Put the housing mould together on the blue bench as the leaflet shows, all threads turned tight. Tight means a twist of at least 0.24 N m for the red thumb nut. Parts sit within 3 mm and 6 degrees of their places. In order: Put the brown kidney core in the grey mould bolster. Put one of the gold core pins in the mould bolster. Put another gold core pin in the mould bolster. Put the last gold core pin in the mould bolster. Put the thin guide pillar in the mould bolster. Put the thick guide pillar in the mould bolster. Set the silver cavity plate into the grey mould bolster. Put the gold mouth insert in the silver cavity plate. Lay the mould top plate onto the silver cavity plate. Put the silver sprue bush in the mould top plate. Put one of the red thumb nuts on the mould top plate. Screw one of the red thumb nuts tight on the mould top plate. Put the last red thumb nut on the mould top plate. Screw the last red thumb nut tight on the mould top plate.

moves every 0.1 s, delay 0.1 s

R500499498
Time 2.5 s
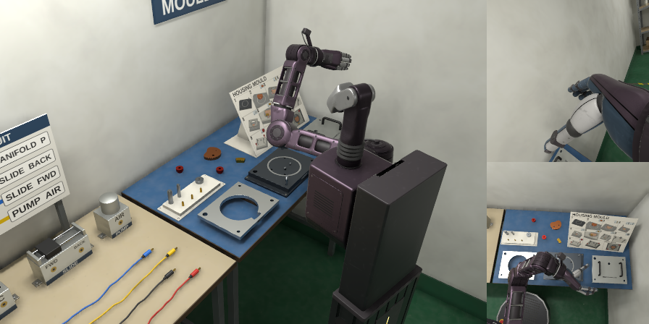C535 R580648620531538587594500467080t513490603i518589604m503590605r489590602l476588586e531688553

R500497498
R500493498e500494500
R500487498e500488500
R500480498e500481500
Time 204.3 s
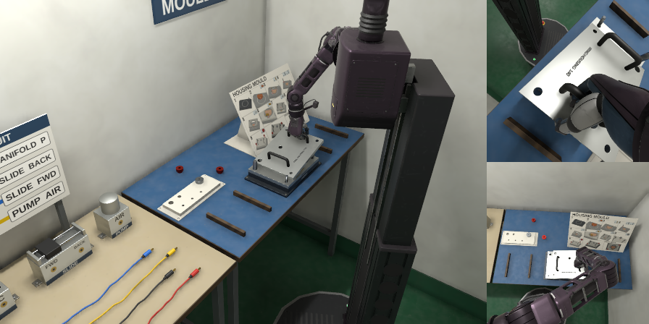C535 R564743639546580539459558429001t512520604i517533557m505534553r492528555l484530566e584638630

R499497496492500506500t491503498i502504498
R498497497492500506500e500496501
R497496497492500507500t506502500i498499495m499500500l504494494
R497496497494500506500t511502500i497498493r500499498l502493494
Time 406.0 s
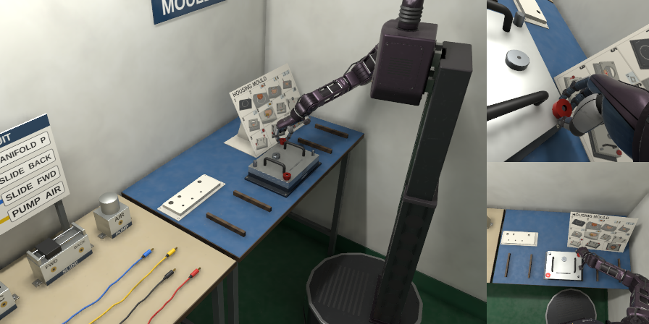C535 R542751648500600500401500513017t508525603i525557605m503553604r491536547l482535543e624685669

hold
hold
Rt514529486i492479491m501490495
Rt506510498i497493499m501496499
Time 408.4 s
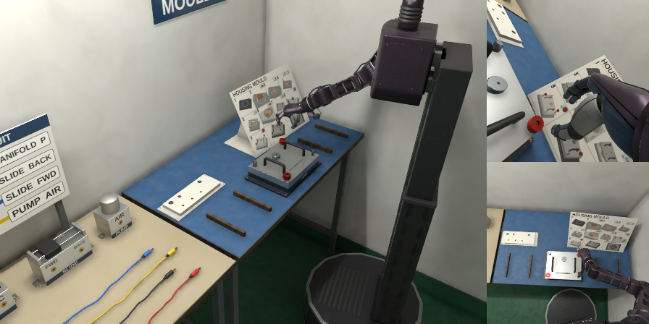C535 R545729646470593522407467514046t513510604i520569605m505569605r491534556l482533550e636686670

R517483493512500517500
R520487492513501517500
R523491491513501516500e527504489
R522493491512500515500
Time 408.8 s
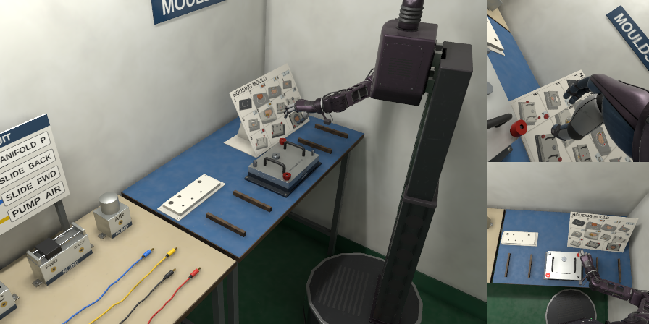C535 R552722644451579537417445507046t513510604i520569605m505568605r491533556l482533550e647688666

R520494493510500514500
R515496494508500510500
R509497495505500507500
R504499497
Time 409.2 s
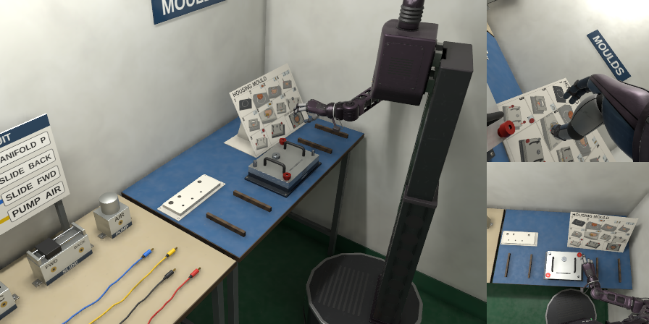C535 R558720642440565545426432500046t513510604i520569605m505568605r491533556l482533550e653688663

R501500499501500501500
hold
R499500499
hold
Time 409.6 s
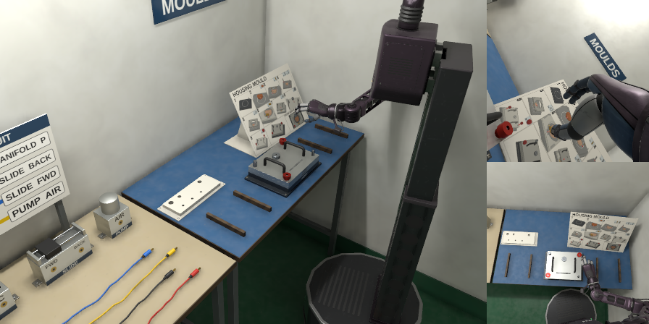C535 R559720642439564546427432499046t513510604i520569605m505568605r491533556l482533550e654688663

hold
hold
R499500499
hold
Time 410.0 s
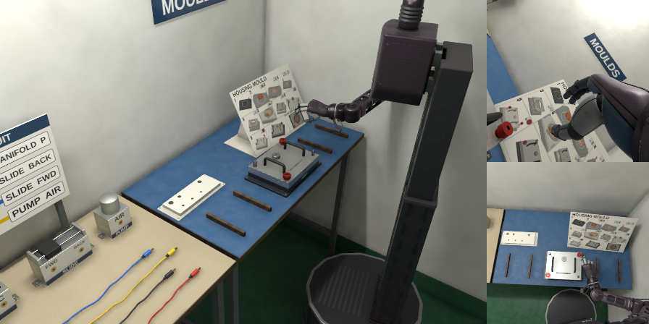C535 R559720642439565546427432499046t513510604i520569605m505568605r491533556l482533550e654688663

hold
R499500499
done
